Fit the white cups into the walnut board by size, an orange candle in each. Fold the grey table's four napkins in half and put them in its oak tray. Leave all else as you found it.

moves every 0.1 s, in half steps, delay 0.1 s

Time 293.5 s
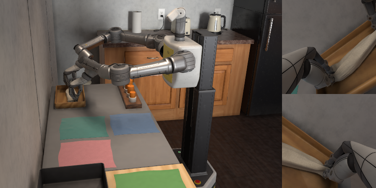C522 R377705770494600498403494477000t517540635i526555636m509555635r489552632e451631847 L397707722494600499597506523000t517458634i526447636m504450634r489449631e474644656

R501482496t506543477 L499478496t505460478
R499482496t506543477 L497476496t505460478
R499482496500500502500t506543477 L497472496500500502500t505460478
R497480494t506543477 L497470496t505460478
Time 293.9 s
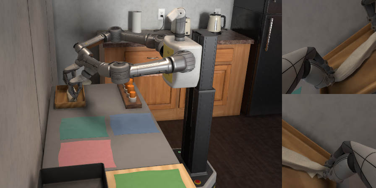C522 R376702770493600498403493477000t517540635i526555636m509555635r489552632e451630847 L396703721493600498597507523000t517458634i526447636m504450634r489449631e474641656

R493482495498500502500t506543477 L497470496500500502500t505460478
R489486494t506543477 L495472495t505460478
R487492494t506543477 L489476494500500502500t505460478
R484494493500500502500t506543477 L482482493t505460478
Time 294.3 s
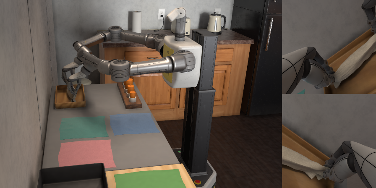C522 R374699769492600498403491477000t517540635i526555636m509555635r489552632e451629846 L395697721492600498597508523000t517458634i526447636m504450634r489449631e474638655

R482496493t506543477 L478490492t505460478
R482498493t506543477 L474496491t505460478
R483498495500500502500t506543477 L474498491498500502500t505460478
R483498495t506543477 L474498493t505460478
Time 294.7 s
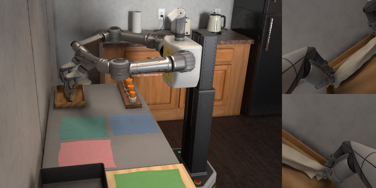C522 R370699768491600498403491477000t517540635i526555636m509555635r489552632e450630843 L390695719492600498597508523000t517458634i526447636m504450634r489449631e473637657

R485498495t506543477 L476498492t505460478
R484498493498500502500t506543477 L474498493t505460478
R484500493t506543477 L474498491500500502500t505460478
R485504495t506543477 L474498491t505460478
